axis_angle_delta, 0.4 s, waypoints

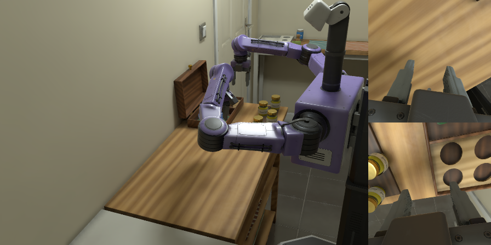R 558 -364 963, 1 -1 -100, 99 16 1, 63. L 464 72 972, 13 -10 -99, -61 -80 0, 49. Base. Camera -166 1277 1642, 50 -74 -45, -85 -53 -7

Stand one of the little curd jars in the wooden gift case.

right position: -10.1 1.6 -1.7; rotation: 0.80 0.06 0.60 0.8
left position: 0.0 0.0 0.0
base: 0.0 0.0 0.0
